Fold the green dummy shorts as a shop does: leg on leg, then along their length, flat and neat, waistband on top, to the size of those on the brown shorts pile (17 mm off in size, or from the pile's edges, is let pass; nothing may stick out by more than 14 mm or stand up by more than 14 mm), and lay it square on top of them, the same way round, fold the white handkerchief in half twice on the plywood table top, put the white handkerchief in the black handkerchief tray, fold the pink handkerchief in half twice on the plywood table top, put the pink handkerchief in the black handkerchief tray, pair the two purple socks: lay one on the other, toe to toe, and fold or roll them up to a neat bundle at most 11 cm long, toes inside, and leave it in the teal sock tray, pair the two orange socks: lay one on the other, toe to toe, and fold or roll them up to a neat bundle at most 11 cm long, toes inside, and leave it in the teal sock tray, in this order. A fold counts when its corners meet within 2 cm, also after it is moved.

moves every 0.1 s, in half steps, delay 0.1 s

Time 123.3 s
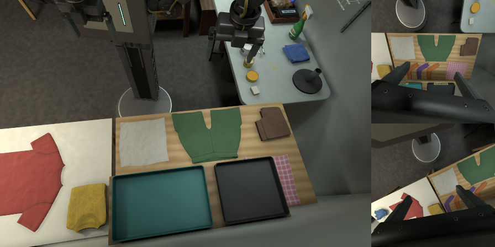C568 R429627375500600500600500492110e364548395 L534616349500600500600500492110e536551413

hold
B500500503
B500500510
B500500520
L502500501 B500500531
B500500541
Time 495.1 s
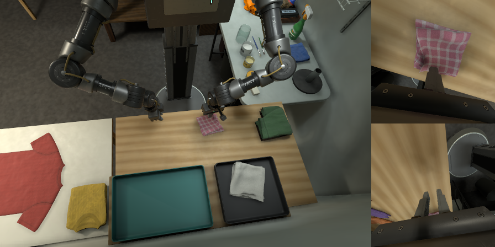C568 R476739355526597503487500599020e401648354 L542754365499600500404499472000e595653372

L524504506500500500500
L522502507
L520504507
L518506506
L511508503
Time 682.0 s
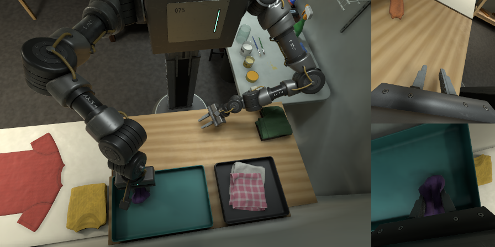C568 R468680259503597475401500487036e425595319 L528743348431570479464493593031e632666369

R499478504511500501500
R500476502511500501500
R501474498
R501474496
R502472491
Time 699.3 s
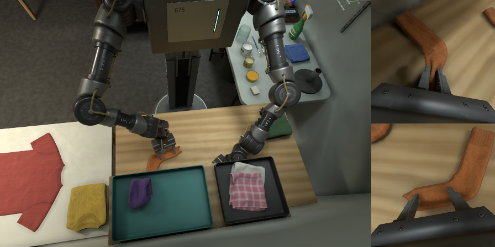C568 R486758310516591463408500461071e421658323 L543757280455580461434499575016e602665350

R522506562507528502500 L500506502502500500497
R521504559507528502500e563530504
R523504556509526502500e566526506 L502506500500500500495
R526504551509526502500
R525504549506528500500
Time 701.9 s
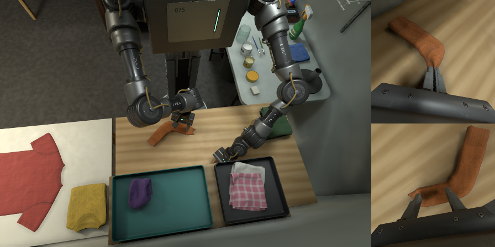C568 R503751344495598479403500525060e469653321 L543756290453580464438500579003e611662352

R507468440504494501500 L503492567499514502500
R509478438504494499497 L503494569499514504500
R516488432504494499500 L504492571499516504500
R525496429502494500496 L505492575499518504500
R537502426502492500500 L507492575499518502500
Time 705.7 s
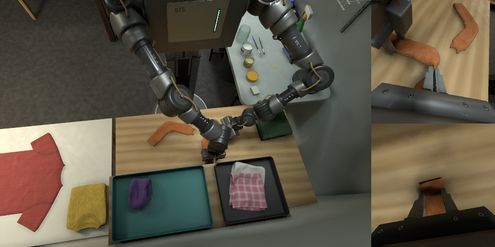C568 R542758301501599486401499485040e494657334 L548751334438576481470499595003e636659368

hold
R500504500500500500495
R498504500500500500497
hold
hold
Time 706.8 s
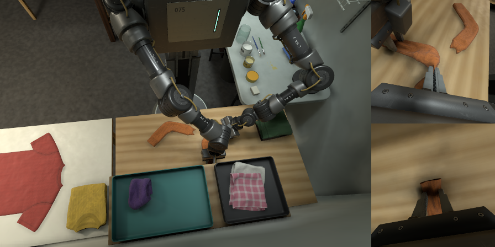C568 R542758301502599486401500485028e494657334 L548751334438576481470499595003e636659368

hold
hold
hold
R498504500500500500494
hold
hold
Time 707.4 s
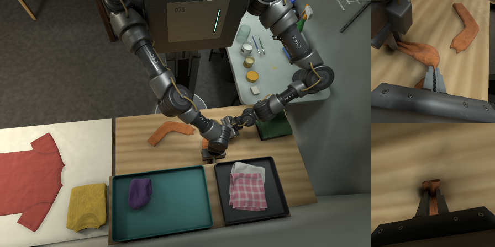C568 R542758301502599486401500485017e494657334 L548751334438576481470499595003e636659368

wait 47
R498504500500500500493
hold
R498504500500500500493
R500504500500500502497
hold
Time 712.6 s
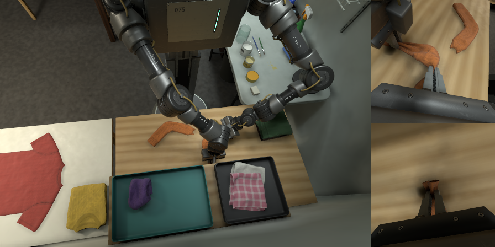C568 R542758301502599486401500485009e494657334 L548751334438576481470499595003e636659368

hold
R498504500
R498504500500502500505
R498504500500502498495
hold
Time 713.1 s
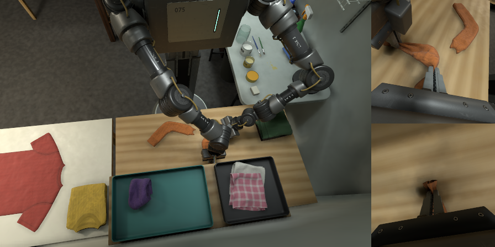C568 R542758301501599486401499485005e495657334 L548751334438576481470499595003e636659368

R498504500500500500500
hold
hold
hold
R494490501502502500500 L497490503
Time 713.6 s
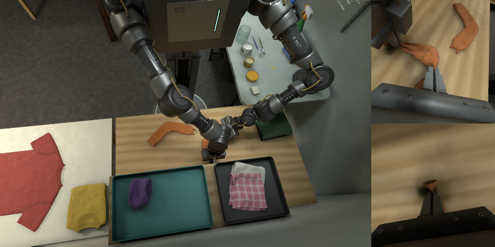C568 R542758301502599486401500485004e494657334 L548751334438576481470499595003e636659368

R491474504502504500500 L493478504
R483452506502508500500 L489464507500502500500
R475442508504510499500 L486458510500504500500
R468442510504512499500 L483458513500506500500e503472487
R462448512504516501500 L479462514500510500500
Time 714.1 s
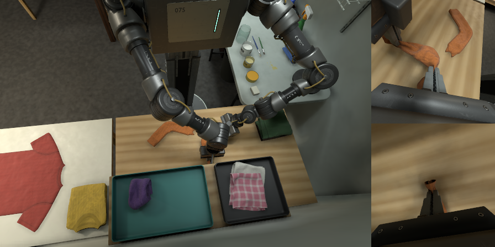C568 R538749303502599488400501490004e487651327 L546744336437576482471500596003e637656368

R454452514504518501500 L474464511500512498500
R448454513506518500500 L470466510501514498500
R440458515506518500500 L466468511501514498500
R436462516506520500500 L462472512501514498500
R434470517506520500500e436472477 L462478512501514498500
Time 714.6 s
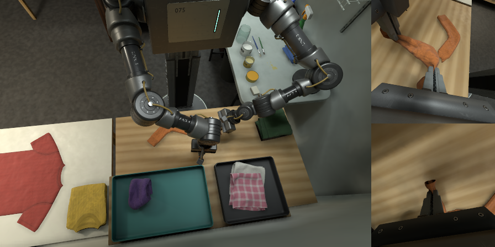C568 R525737306500600491400501505004e472644319 L538735339437577488481500598003e635650362

R435478519506520500500e437474481 L462482512501514498500
R435486521506520500500e438480485 L464490511500514498500
R436496523506520499500e439482487 L464496511500514498500
R436500525506522499500e442488490 L461500510500516498500
R435500527506522499500e436496494 L459500510501516496500
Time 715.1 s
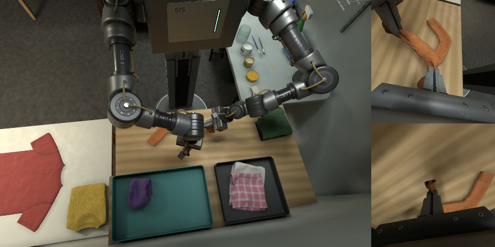C568 R509733311500600496403501523004e456639315 L529732342438578496493500600003e627648355

R433502530506522499500 L457502511501514496500
R433502530506522499500 L457502511499514496500
R434502532506522499500 L457502511500514498500
R434502532504522499500 L457502509500516498500
R436502531504524499500 L459504509500516498500
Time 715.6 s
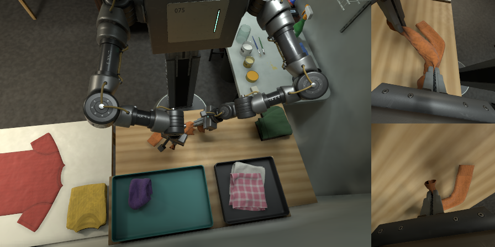C568 R493733319501600500409501541004e439639314 L518733344440580504506500600003e616648349

R439502528506522499500 L459506509499514496500
R441506528506520499500 L457508511499514496500
R445512527504518499500 L457514511499514496500
R447526526502518501500 L457526509500512498500
R450538523502516501500 L461536508500512498500e446520489
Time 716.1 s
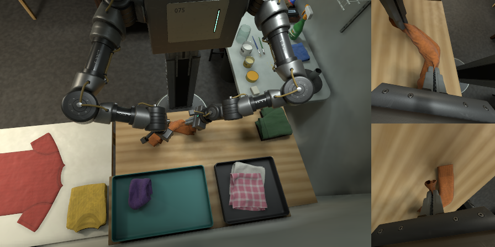C568 R478735326503600503418501557004e422642318 L508735347443581511519500598003e604649343

R459540519502512500500 L469538506500510498500e450518492
R472530513502508500500 L476530504500506498500
R486518508 L486516503500504500500
R495506503500502500500 L497506503500502500500
hold
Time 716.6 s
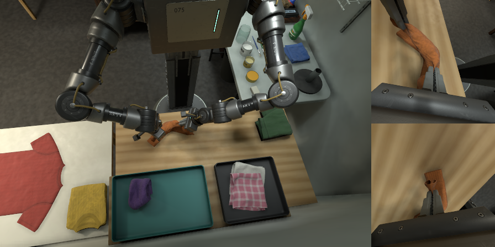C568 R470743330503600504422499563004e414647322 L501742348445582514525500597003e593653342

hold
hold
hold
hold
hold
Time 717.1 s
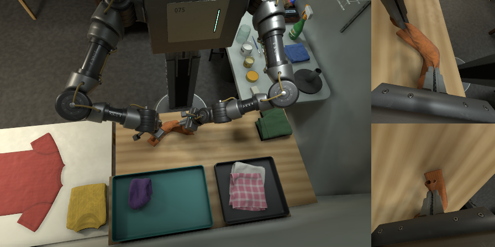C568 R470743330503600504423500563004e413647322 L501743348445582514525500597003e593653342

R502500500
hold
hold
hold
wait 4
R500498502 L500496500498502490500
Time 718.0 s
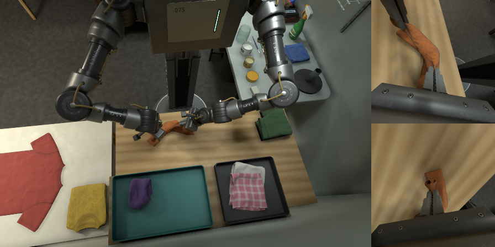C568 R470743330503600504423500563004e413647322 L501743348445582514525500597003e593653342

R501496504 L500494502495502479500
R501494504 L500492502491502473500
L501496504491502473500
R503500503 L501500504494502475500
R503504503 L501504506494502475500
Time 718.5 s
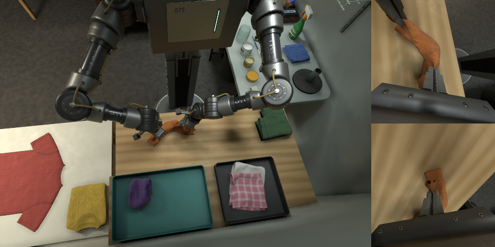C568 R470742331503600504423500563004e414647322 L502741349460591510526501597003e584647339

R503508503 L503508503494504475500
R501510504 L503510503492504477500
R500508502 L500508502496502485500
hold
hold
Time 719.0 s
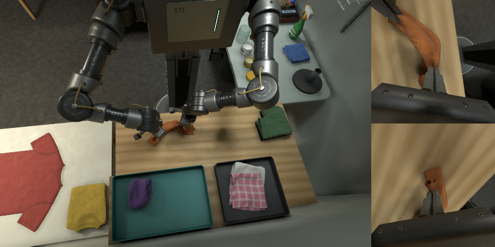C568 R471744331503600504423500563004e414648322 L502743349477597506528500596003e570643337

hold
hold
hold
hold
hold
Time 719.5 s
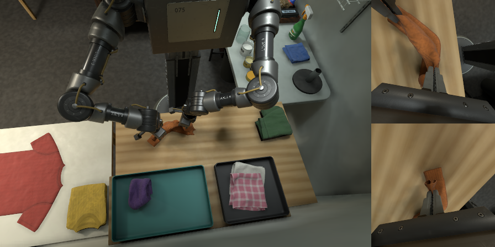C568 R471744331503600504423500563004e414649322 L502743349477597506528500596003e570643337

hold
R514486498 L514498498503498514500
R526476497 L528494495507496527500
R532474496 L531494494511496534500
R526484497 L526498497511496534500
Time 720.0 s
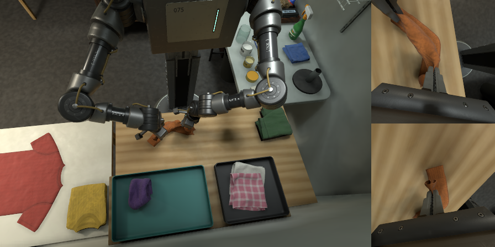C568 R474741331503600504423500563004e416647321 L505743349466594509526500597003e579645338

R515494500 L514506498507498529500
R504504501 L504510499506500523500
R498510500e506500499 L498516500505500519500
R498514500 L499520502504500517500
R491514504 L493518506501502510500
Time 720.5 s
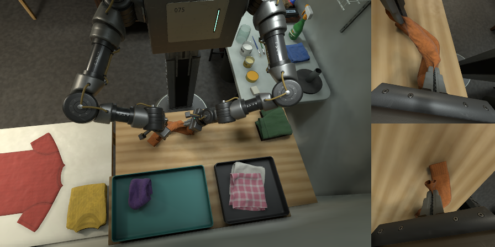C568 R476741331503600504423500563004e420647320 L508745348446583514525499597003e597653343

R482514509 L483512506499504502500
R470516510 L471508507495504495500
R467520508 L467508508496504491500
R479514505 L477504506
R492506502
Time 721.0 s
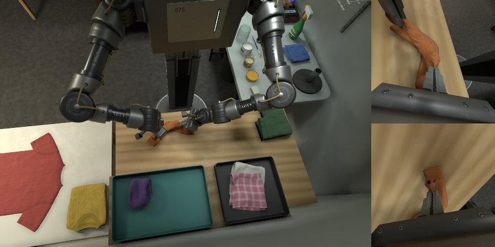C568 R471745332503600504423500563004e416649322 L502748350447584514528501596003e593656343

hold
L504500501
hold
hold
hold
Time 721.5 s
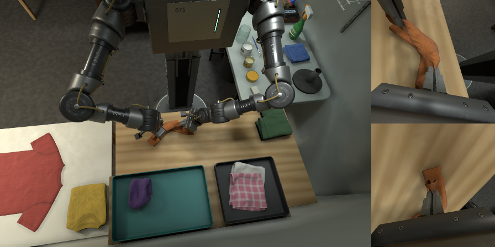C568 R471745332503600504423500563004e415649322 L502748350447584514528501596003e591656343

L498500500
R500500500
hold
hold
hold
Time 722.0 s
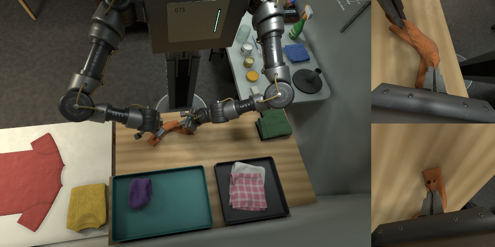C568 R471745332503600504423500563004e414649322 L502748350447584514528501596003e591656343

R497520497 L495512497504492499500
R494540493 L490524494510484498500
R492550492 L489532490510484499500
R491546490 L489532488507490502500
R492538492 L492530492501498504500
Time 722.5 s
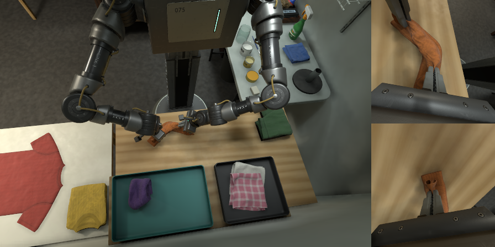C568 R469753331503600505423499563004e414653324 L500753349447583514519496598003e589660344

R495528495 L497524495497504505500
R498516499 L500514498
hold
hold
hold
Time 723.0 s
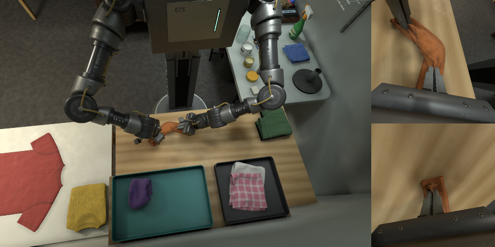C568 R469758330503600504423500563004e414657325 L499757348445582514520497598003e588664346

R500502500500500500510 L500504500500500500510
R500502500500500500505 L500504500500500500506
hold
hold
L502504500502500500497
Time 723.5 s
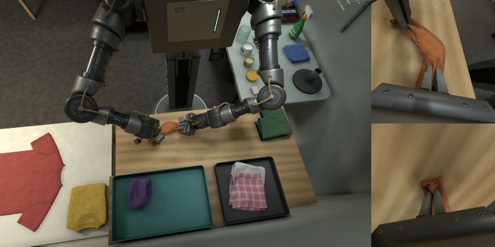C568 R468758330503600504422500563007e414657325 L499757348444582514520497598008e589664346

hold
R500502500502500500507 L502504500500500500510
L502504500500500498500
hold
hold
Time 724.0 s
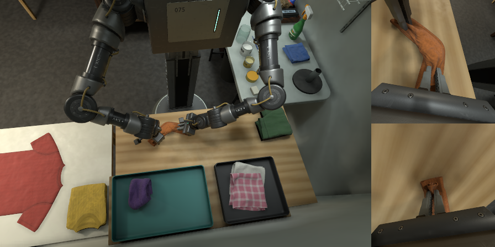C568 R468758330503600505423500563013e414657325 L499757348444582515521497598013e589664346

R500502500500500500507 L500504500500500500507
hold
R500502500500500500507 L500504500500500500507
hold
R500502500500500500506 L501504498500500498507
